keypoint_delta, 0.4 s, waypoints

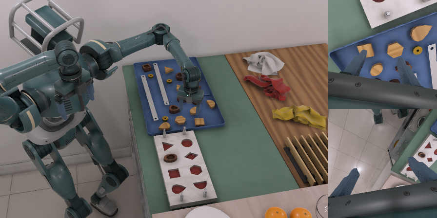R -283 797 874, 0 100 0, 61 0 79, 110. L 124 1132 1216, 0 100 0, -92 0 38, 68. Base. Camera 1239, 0 68 73, 100 0 0

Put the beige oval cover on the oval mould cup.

R500500501500500499500500499 L535535580511500519489500481
